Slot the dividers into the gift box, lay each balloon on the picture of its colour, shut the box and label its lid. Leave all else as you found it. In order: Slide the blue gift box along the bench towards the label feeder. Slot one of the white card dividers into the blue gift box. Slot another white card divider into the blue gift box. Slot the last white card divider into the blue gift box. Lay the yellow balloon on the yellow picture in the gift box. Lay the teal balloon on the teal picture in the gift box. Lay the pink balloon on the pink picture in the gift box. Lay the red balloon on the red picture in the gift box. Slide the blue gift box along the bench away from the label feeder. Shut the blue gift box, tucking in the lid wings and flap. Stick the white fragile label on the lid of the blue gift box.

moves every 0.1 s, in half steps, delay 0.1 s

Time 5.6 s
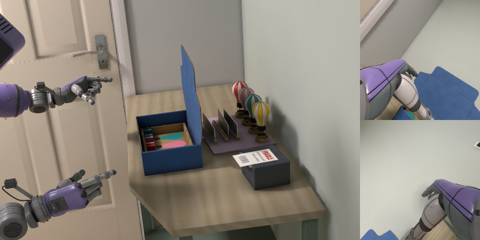C523 R435656546561491579575474439072t515488623i515606624m506544575r490540566e318657503 L423655697590523463457539419072t515512623i515394624m506456575r490460566e307637661

L560516563545468539500e541516527
L556514563546472545500
L547512557543476549500
L538512552542478553500e550512528
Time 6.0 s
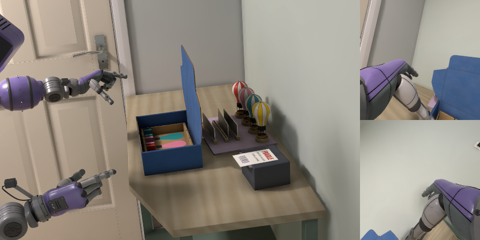C523 R435656546561491579575475439072t515488623i515606624m506544575r490540566e318657503 L433659709584553490459551424072t515512623i515394624m506456575r490460566e313639666

L524510544539484558500e549512524
L515506538537490562500e549508526
L505502530534496563500e548502528
L496500521530500564500e547500526
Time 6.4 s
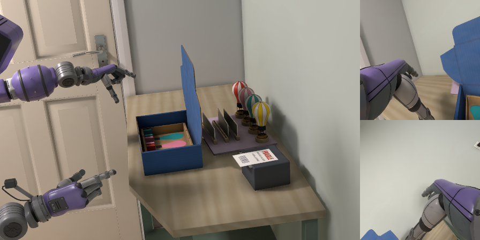C523 R435656546561491579575475439072t515488623i515606624m506544575r490540566e318658503 L437662719556581516445551434072t515512623i515394624m506456575r490460566e323641672

L488496512523504563500e545498525
L483492507521508559500e543494523
L478490504518512556500e538492522
L477486498513514552500e536492520
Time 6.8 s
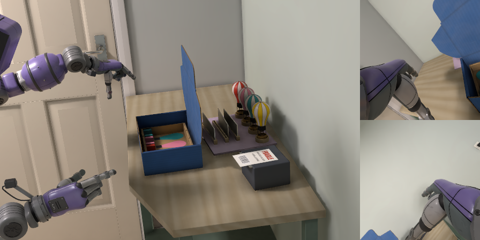C523 R435656546561491579575475439072t515488623i515606624m506544575r490540566e318658503 L433661722519594530424533444072t515512623i515394624m506456575r490460566e333641677

L475486496510514547500e531492517
L477484494507512541500e527492516
L479486494504510534500e522492512
L483486495503510528500e518494511
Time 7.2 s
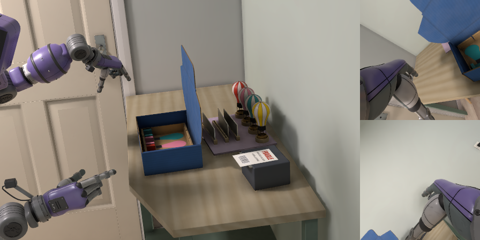C523 R435656546561491579575475439072t515488623i515606624m506544575r490540566e318658503 L427658721492593536412510454072t515512623i515394624m506456575r490460566e339639680

L487490498503508520500e511496506
L491496497502504512500e507498505
hold
hold
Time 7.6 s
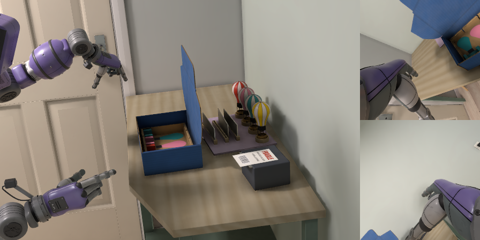C523 R435656546561491579575475439072t515488623i515606624m506544575r490540566e318658503 L424656721482590539409500458072t515512623i515394624m506456575r490460566e342638682

hold
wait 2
R500498502500500498500 L500500500
R504494509497498494500
R505486519494496489500
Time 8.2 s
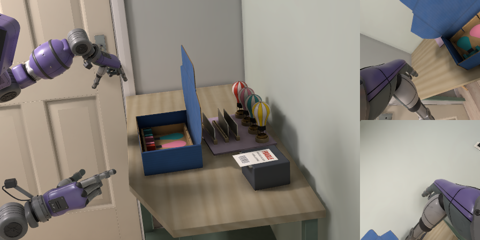C523 R435656547560491579575474440072t515488623i515606624m506544575r490540566e318658503 L424656721482591539409500458072t515512623i515394624m506456575r490460566e342638682

R508476531491492483500e523508504
R510468543488490478500e532512507
R509462553485486472500e541514505
R508458566482482467500e551518503
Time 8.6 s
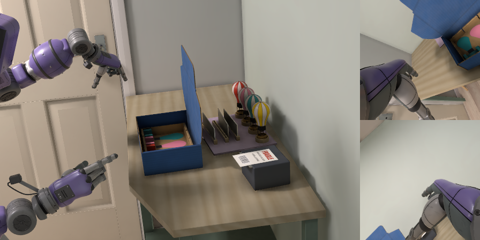C523 R436649556553489584574457448072t515488623i515606624m506544575r490540566e325660504 L424656721482591539409500458072t515512623i515394624m506456575r490460566e342638682

R504452579477478459500e562518505
R495454588472476456500e568516504
R487456598469470451500e576512505
R480464605465466449500e582510506
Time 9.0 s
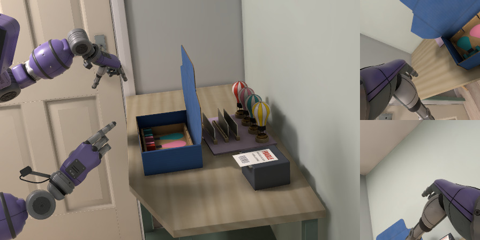C523 R435640574534492594562427471072t515488623i515606624m506544575r490540566e339664506 L424656720482591539409500458072t515512623i515394624m506456575r490460566e342638682

R474478606460464448500e587504507
R468494607454462445500e592500506 L500500500
R465510602450462446500e594494506
R468528593444462447500e596488505
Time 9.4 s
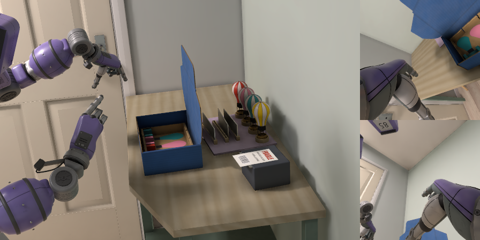C523 R429638594512511599537407505072t515488623i515606624m506544575r490540566e352664507 L424656721482591539409500458072t515512623i515394624m506456575r490460566e342638682

R475544579440464450500e594482506
R487560563437468452500e592476506
R500572547432472451500e590470506
R515574528431478453500e586466505
